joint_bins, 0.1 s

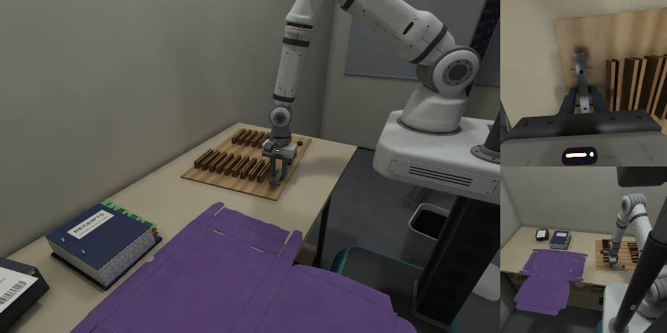R joints -23 51 119 1 9 -75, 462 172 27, 1 1 -100, 99 12 1, 28. Torso joints 596. Base. Camera 125 904 535, 46 -73 -51, -86 -51 -3

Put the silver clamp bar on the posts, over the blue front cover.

128 128 128 128 128 128 1 128 128 128 128
